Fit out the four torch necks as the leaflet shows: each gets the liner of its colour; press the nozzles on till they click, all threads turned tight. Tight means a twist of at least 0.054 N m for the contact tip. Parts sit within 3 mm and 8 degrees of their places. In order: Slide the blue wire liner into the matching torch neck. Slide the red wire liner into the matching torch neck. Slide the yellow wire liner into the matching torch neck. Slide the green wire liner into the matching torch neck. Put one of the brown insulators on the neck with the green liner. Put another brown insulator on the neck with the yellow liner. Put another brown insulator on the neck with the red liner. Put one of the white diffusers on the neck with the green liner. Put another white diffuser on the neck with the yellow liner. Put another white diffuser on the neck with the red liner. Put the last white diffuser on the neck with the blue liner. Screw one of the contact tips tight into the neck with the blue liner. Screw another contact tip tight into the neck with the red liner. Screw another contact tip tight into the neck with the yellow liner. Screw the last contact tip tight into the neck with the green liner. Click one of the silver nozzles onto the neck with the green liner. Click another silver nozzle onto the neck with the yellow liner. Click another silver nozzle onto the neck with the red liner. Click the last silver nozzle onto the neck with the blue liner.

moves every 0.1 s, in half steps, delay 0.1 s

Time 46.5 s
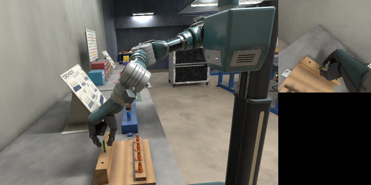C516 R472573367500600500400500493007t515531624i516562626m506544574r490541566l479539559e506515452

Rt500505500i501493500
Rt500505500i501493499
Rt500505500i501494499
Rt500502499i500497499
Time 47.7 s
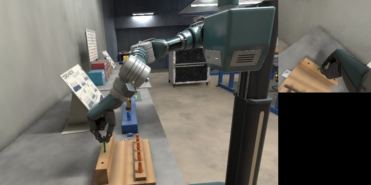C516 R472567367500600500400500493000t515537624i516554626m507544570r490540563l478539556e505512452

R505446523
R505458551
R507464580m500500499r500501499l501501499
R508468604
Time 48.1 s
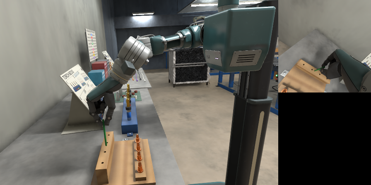C516 R473556371500600499400500493000t515537624i516554626m507544570r490540563l478539556e503507457

R509468614e485490611
R510468618500500500500e494496620
R510470620
R510472618
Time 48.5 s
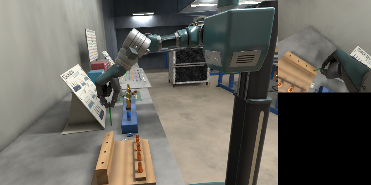C516 R474549393499600499400499493000t515537624i516554626m507544569r490541562l479540556e499505479

R510474618500500500500
R510474618500500502500
R508472618
R509472616
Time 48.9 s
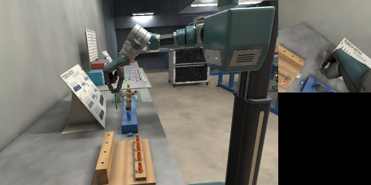C516 R476544417498600498400498493000t515537624i516554626m507544569r490541562l479540556e503502503

R511474616500500500500
R511474616
R511472616500500502500
R511472616
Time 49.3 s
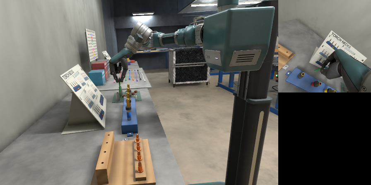C516 R477539441497600498400497493000t515537624i516554626m507544569r490541562l479540556e513499526

R511472616
R509472616500500502500
R509472616
R511476616
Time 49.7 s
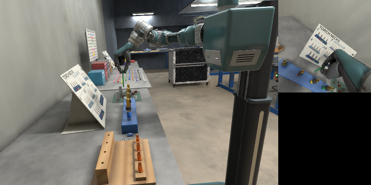C516 R479533465496600497400496493000t515537624i516554626m507544569r490541562l479540556e532497546

R511478614
R508484602
R507492584
R503502553
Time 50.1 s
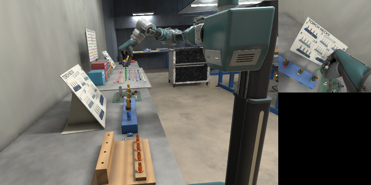C516 R480529488496600497400496493000t515537624i516554626m507544569r490541562l479540556e554495558

R503510525500500502500
R501512506
Rt501504499
R502502498
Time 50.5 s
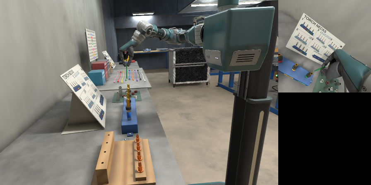C516 R480530496495600497400495492000t515537624i516554626m507544569r490541562l479540556e561495561

hold
hold
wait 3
R504498497
hold
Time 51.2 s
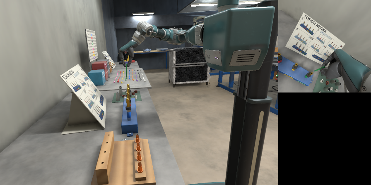C516 R480531496495600497400495492000t515537624i516554626m507544569r490541562l479540556e561495561

hold
hold
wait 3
R501504496503500496500
R501512496503500492500
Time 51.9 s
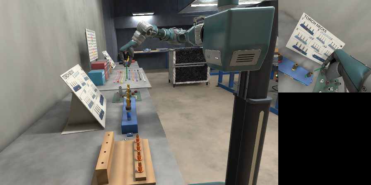C516 R481531496495600497400495492000t515537624i516554626m507544569r490541562l479540556e562495561

R501522496503500492500
R500530498503500494500
R502528498503500496500
R502522498
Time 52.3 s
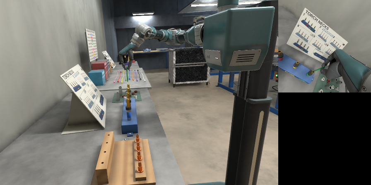C516 R481536495500600499400500492000t515537624i516554626m507544569r490541562l479540556e559496560

R502514498
R503512496
R503516496
R502522498
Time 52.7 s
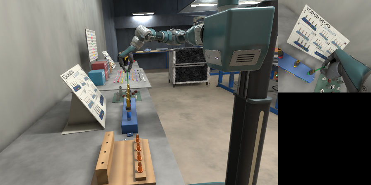C516 R481539495501600500400501492000t515537624i516554626m507544569r490541562l479540556e559497560

R502534498
R504542499
R504552499
R502554498
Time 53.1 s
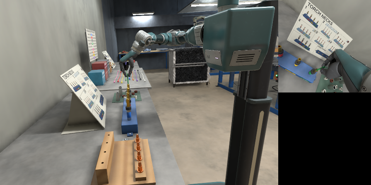C516 R481546495501600500400501492000t515537624i516554626m507544569r490541562l479540556e559498560

R502544498
R502528498
R502514498
R502508498
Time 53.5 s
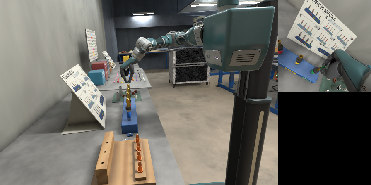C516 R481554496501600500400501492000t515537624i516554626m507544569r490541562l479540556e560499560

hold
hold
hold
Rt500502500i500498500
Rt500499500i500499500
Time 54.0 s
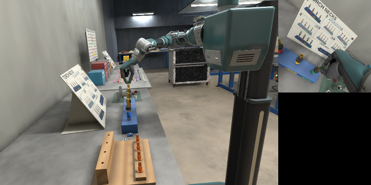C516 R481555496501600500400500492000t515537624i516554626m507544569r490541562l479540556e560500560

R502496498i500501500
R502494498t500498500
R501490504t500498500i500503500
R502490514500502500500t500497500i499503500
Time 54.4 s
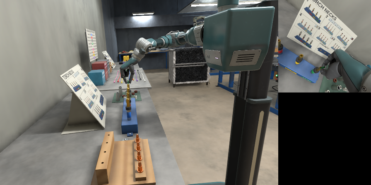C516 R481555496500600500400500492000t515535624i516555626m507544569r490541562l479540556e560500560

R503496539500508500500t500492500i499510500m500500502r500500502l500500501
R505506565500514500500t500487500i499514500l500500502
R506518594500520500500t500490500i499512500m500500502r500500502
R506528608500526500500t500495500m500500502r500500502l500500502
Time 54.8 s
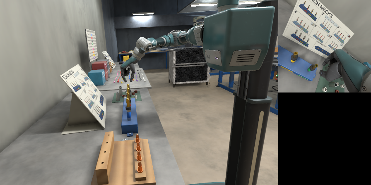C516 R481554503501600500400501497012t515527625i515564626m507544571r490541563l479540557e565498562

R505534614500532500500m500500502
R505536614500536500500m500500502r500499501l500499501
R505538614502536500500r500499501
R505538614502536502500m500500501l500499501
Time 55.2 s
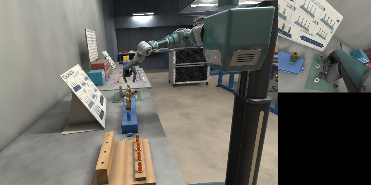C516 R482561525501600499402501518021t515522625i515571626m507544573r490541565l478540559e575495564

R505540612502532502500
R506540606500528500500e516500502
R504538587500522500500e508504503
R503534565502516500500e498504500
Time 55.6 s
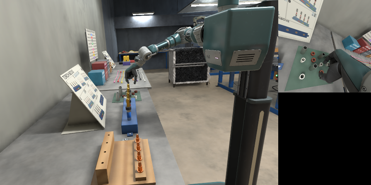C516 R482569548500600500408500539021t515522625i515571626m507544574r490540566l478539559e580493564

R501524534e496502501
R503520510e496504501
R502510498
R503504496
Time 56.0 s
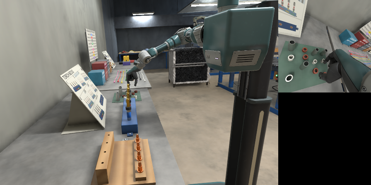C516 R483575557500600500411500545021t515522625i515571626m507544574r490540566l478539559e580494564

hold
R502500498
hold
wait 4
R504514499500502500500
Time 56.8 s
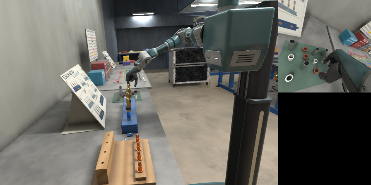C516 R483576557500600500411500545021t515522625i515571626m507544574r490540566l478539559e579494564

R504530497
R504544497498502500500
R502544498
R504546499
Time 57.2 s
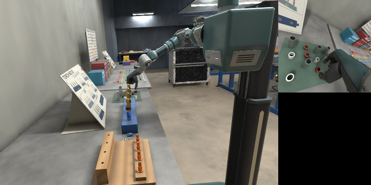C516 R483582557500600500411501546021t515522625i515571626m507544574r490540566l478539559e577495564

R504542499
R503532496
R503522496
hold
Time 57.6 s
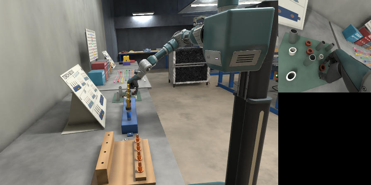C516 R483590557500600499411501546021t515522625i515571626m507544574r490540566l478539559e574497563

R502502498
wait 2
Rt500506500i500493500
hold
Rt500505500i500492500
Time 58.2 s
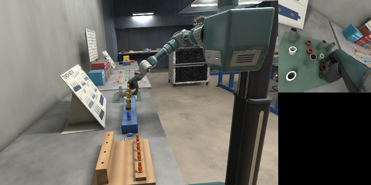C516 R483591557500600499411500546019t515523625i515570626m507544574r490540566l478539559e574498563

Rt500505500i501492500
Rt500500499
R502500498t500504499i501493498r500500499l501500499
Rt501506498i501493497m500500497r500500497l501500497
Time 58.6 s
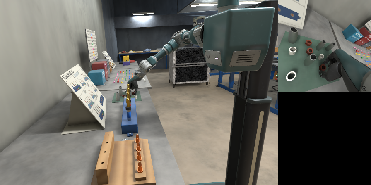C516 R483591557500600499411500546012t515527625i515564627m507544574r490540566l478539559e574498563

Rt501509499i501493498
R502492498m500500497r500500497l500500497
R503478496t501508499m500500497r500501497l500501498
R501454492500496502500m500500497
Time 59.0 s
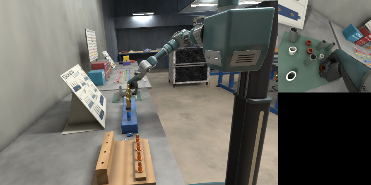C516 R483590557500600499411501546011t515528625i515563626m507544571r490540563l479539556e574498563

R500430482500492502500
R502408470502488500500
R503394460502482500500
R502388454500478500500
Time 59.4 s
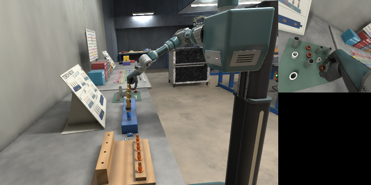C516 R483578554500600500409500542011t515528625i515563626m507544568r490541561l479540555e579495564

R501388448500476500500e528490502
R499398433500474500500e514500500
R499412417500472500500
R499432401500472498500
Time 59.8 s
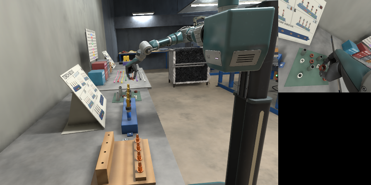C516 R483557544499600500404499527011t515528625i515563626m507544568r490541561l479540555e584492564

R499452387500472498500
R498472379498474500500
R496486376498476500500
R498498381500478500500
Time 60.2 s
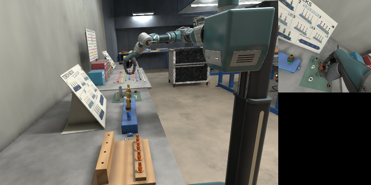C516 R483546523500600500400500508011t515528625i515563626m507544568r490541561l479540555e578494564

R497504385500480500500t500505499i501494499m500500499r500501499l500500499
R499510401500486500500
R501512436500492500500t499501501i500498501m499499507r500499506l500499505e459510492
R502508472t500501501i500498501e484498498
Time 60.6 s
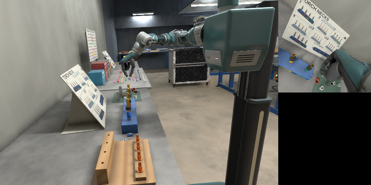C516 R482547500500600500400500495000t516535623i517554625m507544567r490542560l479540554e564498561

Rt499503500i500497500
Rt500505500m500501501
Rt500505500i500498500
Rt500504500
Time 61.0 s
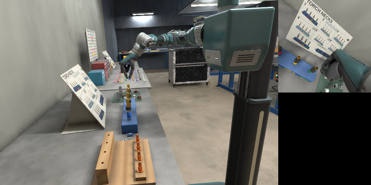C516 R482548497500600500400500494000t515538624i517552625m506543574r490540566l478539560e561498561

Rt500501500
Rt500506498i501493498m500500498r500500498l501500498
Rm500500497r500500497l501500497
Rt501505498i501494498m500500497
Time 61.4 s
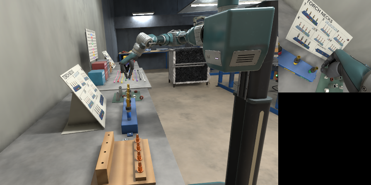C516 R481548497500600500400500494000t515540625i517552626m506544574r490540566l479539559e561498561

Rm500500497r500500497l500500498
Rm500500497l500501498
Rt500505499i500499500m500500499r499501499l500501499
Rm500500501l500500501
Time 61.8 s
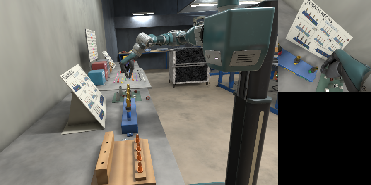C516 R481548497500600500400500494000t515539624i517549625m506544569r491540562l479539556e561498561

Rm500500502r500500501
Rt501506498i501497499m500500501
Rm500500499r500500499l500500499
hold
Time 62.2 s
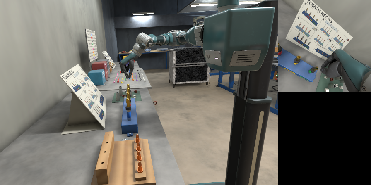C516 R481548497500600500400500494000t515540625i517551625m506544571r490540563l479539557e561498561

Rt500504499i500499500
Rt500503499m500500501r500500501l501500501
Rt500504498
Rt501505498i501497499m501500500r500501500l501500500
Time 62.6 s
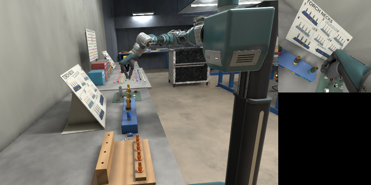C516 R481548497500600500400500494000t515539624i517551625m506544570r490540562l478540556e561498561

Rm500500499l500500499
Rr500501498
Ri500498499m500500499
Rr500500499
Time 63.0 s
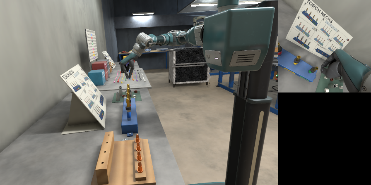C516 R481548497500600500400500494000t515539624i518550625m506544569r490541562l479540556e561498561

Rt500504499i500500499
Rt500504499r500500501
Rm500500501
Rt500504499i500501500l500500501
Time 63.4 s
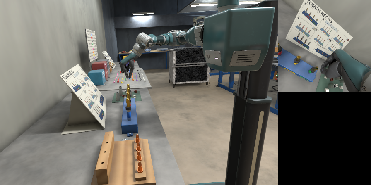C516 R481548497500600500400500494000t515538624i518549625m507544569r490541561l479540555e561498561

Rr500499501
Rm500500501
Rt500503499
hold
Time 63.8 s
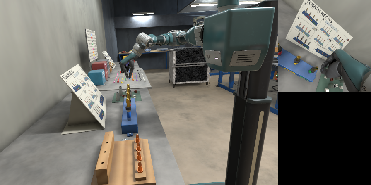C516 R481548497500600500400500494000t514538624i518549625m507544570r490541562l478540556e561498561

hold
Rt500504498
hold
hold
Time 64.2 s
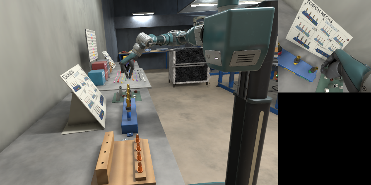C516 R481548497500600500400500494000t514538624i518549625m507544570r490540562l478540556e561498561

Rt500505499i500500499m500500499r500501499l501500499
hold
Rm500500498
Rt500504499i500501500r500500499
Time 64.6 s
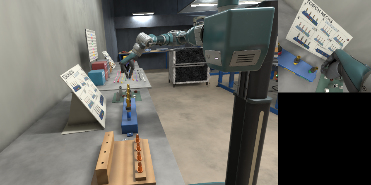C516 R481548497500600500400500494000t514538624i518549625m507544570r490541562l479540556e561498561

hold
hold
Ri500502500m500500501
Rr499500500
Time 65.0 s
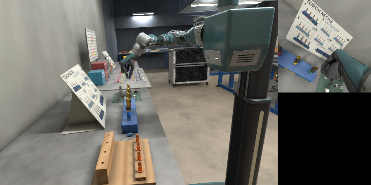C516 R481548497500600500400500494000t514538624i518549625m507544568r490541561l479540555e561498561

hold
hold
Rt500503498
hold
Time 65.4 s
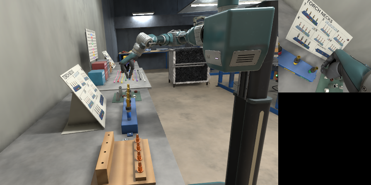C516 R481548497500600500400500494000t514538624i518549625m507544569r490541561l479540555e561498561

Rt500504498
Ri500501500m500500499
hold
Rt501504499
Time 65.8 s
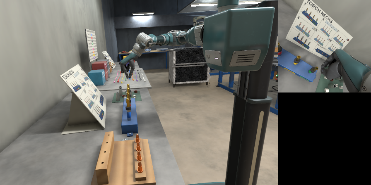C516 R481548497500600500400500494000t514538623i518549625m507544569r490541561l479540555e561498561

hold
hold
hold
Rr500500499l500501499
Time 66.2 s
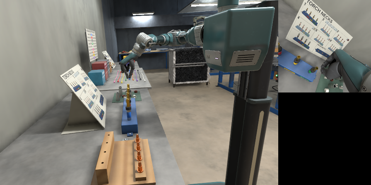C516 R481548497500600500400500494000t514538623i518549625m507544568r490541561l479540555e561498561

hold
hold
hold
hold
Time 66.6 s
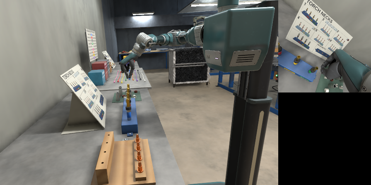C516 R481548497500600500400500494000t514538623i518549625m507544568r490541560l478540555e561498561

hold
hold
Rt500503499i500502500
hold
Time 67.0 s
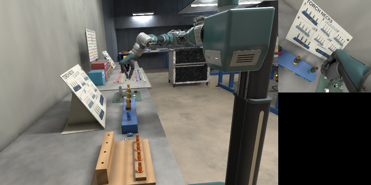C516 R481548497500600500400500494000t514538623i518549625m507544568r490541560l478540555e561498561

R504498503t500502499i500503500l501500501
R504498513500502500500t500495500i500511502m500500502r500500502l500500502
R506502533500504500500t500485501i499522503m500500505r500498503l501498503
R506514557500506500500t500482501i497526502m500500505r500498504l501498503
R509530582500510500500i497518499l501499503
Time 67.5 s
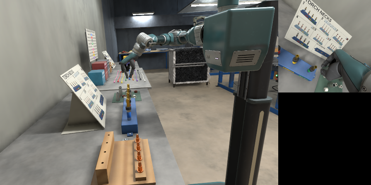C516 R482548500500600500400500495003t514532624i518556627m507544571r490540562l478540556e564497562

R511542596500516500500t500495500r500500502
R512548607500518500500i500502498r500501501
R512552607500520500500t501501500i500500499r500501501
R510554608502522502500i500499500
